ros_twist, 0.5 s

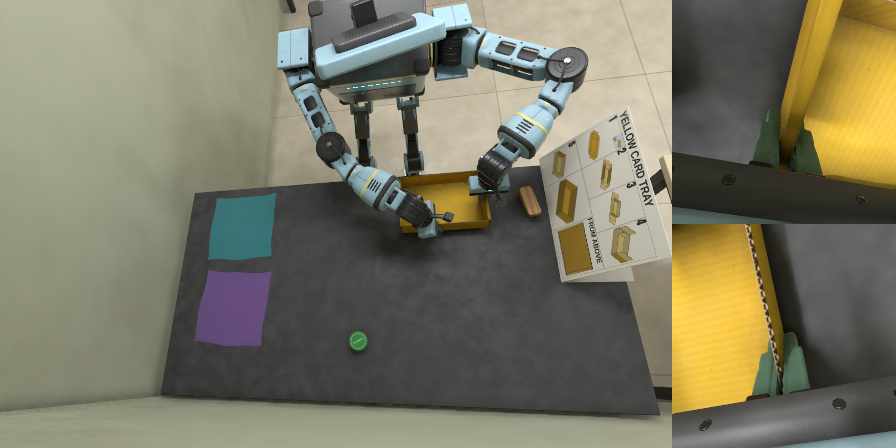R 584 178 818, -2 40 -91, 100 2 -1, 2. L 487 329 825, 1 0 -100, 2 -100 0, 9. Base. Camera 1021 102 2036, -36 -20 -91, -2 98 -21

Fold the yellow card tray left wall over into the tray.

right_twist: {linear: {x: 0.000, y: 0.000, z: 0.000}, angular: {x: 0.00, y: 0.00, z: 0.00}}
right_gripper: {position: 0.000}
left_twist: {linear: {x: 0.001, y: -0.002, z: -0.013}, angular: {x: 0.00, y: 0.00, z: 0.00}}
left_gripper: {position: 0.007}
cmd_vel: {linear: {x: 0.000, y: 0.000}, angular: {z: 0.000}}
